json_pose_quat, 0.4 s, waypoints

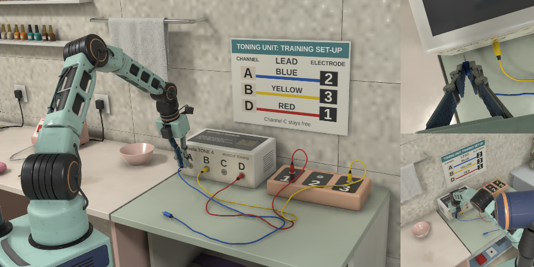R 624 262 78, 27 7 -96, 26 -97 0, 11. Camera -418 -1038 728, 62 72 -31, 74 -67 -6
{"arm": {"position": [0.624, 0.262, 0.078], "rotation": [0.020, -0.981, -0.129, -0.141], "gripper": 0.011}}

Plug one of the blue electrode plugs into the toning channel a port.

{"arm": {"position": [0.631, 0.265, 0.063], "rotation": [0.015, -0.982, -0.125, -0.139], "gripper": 0.000}}
